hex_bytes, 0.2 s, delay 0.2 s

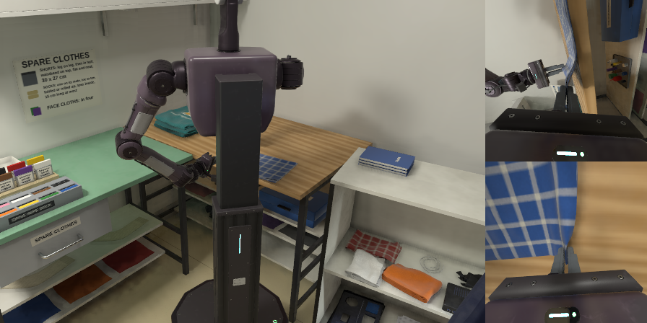R 12 816 1910, 4 100 6, -84 0 54, 6. L -103 826 1741, 54 4 84, -30 94 15, 3. Base. Camera 1661, 1 43 90, 100 -2 0

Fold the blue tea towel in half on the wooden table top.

7F97F37D97EC7E3801F128007D57F78097F9852F80800800800
